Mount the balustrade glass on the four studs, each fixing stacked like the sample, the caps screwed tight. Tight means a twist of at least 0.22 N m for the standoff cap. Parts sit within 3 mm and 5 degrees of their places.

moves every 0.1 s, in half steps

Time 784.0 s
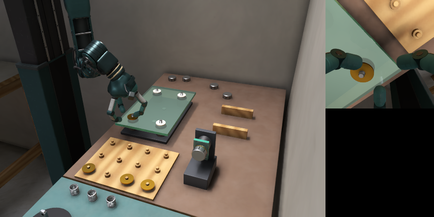C530 R461634465502600499401502511051t500466639i529517640m471517639e421608524

R457504417500514502500m499501501
R453508414500512502500
R453510414500508502500
R455510414500504502500t500500501
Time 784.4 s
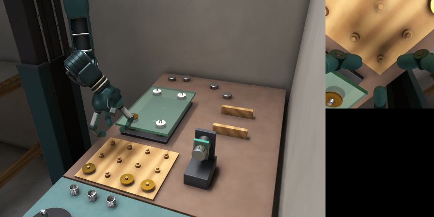C530 R450636446501600500402501518053t500465639i530517640m470517640e422606511

R457512417500502502500
R456514419
R461514428
R465514435500502502500
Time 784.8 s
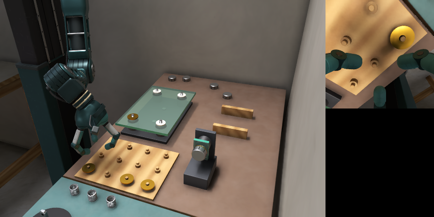C530 R441639429501600500402501519053t500465640i530517640m470517640e421602497

R471514446
R478514457
R483514470
R489512482
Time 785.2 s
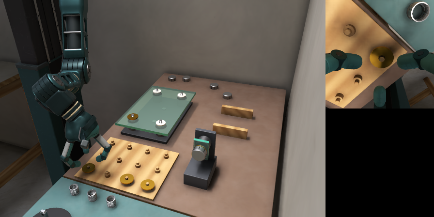C530 R436642421500600500402500520053t500465640i530517640m470517640e419599489

R496506491
hold
hold
hold
R502520502t500502498i498499497m502499497
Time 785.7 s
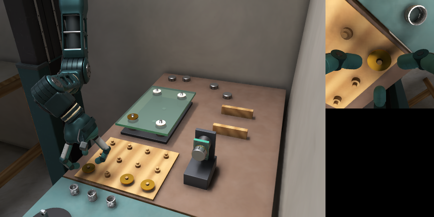C530 R436643420500600500402500520053t500465640i530517640m470517640e419598488

R502538502t500505497i496498497m504498497
R500536502t500505497i496498497m504498497
R500526500i496498499m504498499
R500514500i495497499m503498499
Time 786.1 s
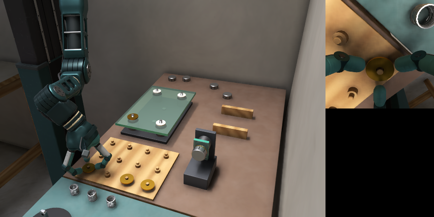C530 R436650420500600500402500520043t500470637i526515637m474515637e419599489

R500506500m505497500
Rt500501500i496498500m505497500
R500502502t500504500i496498500
Rt500505500i496498501m505497500
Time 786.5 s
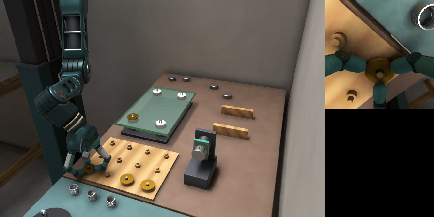C530 R436651420500600500402500520035t500472637i522513636m478512637e419599489

Rt500505500i501500500m500500499
Rt500499500i499500500m501499500
Rt500501498i496498497m504498497
R500500500t500502498i494496497m506497497
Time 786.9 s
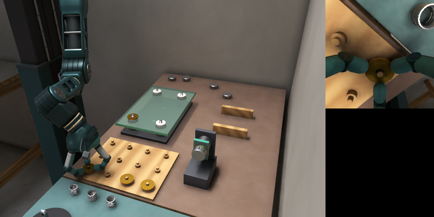C530 R436650420500600500402500520034t500474636i522512637m479512637e419599489

R502482502
R504464509500498500500
R518462532500496500500t500504498
R531468561500494500500i493496496m506497497
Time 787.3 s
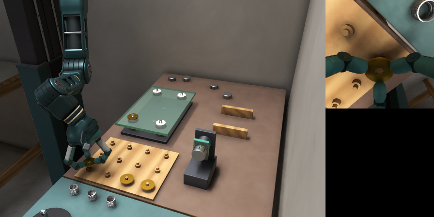C530 R438645423500600500402500518033t500474636i521512637m480512636e420600492

R538472578500492500500
R543474587500490500500t500505497m507496496
R544476592502488500500
R544478592502486498500
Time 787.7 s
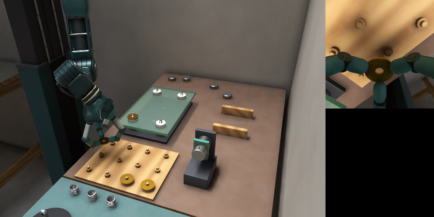C530 R447639442499600499401500511033t500474636i521512637m480512636e422605505

R544480590502484498500
R546480590500482500500
R544480592500480500500
R544482592502478498500
